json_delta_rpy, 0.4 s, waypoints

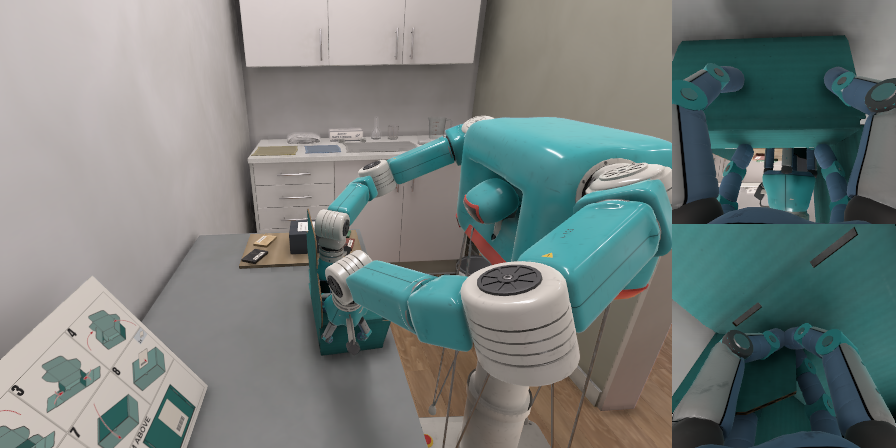R 483 -40 819, 6 0 -100, -25 97 -1, 1, tips 0 -7 123, 8 0 122, 0 7 124, -7 0 123. L 454 121 874, 5 -51 -86, 64 67 -36, 80, tips 0 47 123, 46 0 123, 0 -47 123, -48 0 123. Base. Camera 476 745 1374, -2 -92 -40, -100 2 -1

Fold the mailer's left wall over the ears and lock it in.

{"right": {"position": {"x": -0.6, "y": -0.2, "z": -5.0}, "rotation": {"roll": 0.2, "pitch": 0.6, "yaw": 0.1}, "grip": 0.00, "thumb": {"thumb_x": -1.0, "thumb_y": 14.2, "thumb_z": -8.7}, "index": {"index_x": -21.0, "index_y": 2.0, "index_z": -15.0}, "middle": {"middle_x": -3.0, "middle_y": -28.0, "middle_z": -23.0}, "ring": {"ring_x": 21.9, "ring_y": 2.0, "ring_z": -14.2}}, "left": {"position": {"x": 1.6, "y": -5.8, "z": -8.2}, "rotation": {"roll": 16.0, "pitch": 1.6, "yaw": 0.6}, "grip": 0.63, "thumb": {"thumb_x": 0.0, "thumb_y": 0.1, "thumb_z": 0.0}, "index": {"index_x": 0.3, "index_y": 0.0, "index_z": 0.0}, "middle": {"middle_x": 0.0, "middle_y": 0.0, "middle_z": 0.1}, "ring": {"ring_x": 0.1, "ring_y": 0.0, "ring_z": 0.1}}}
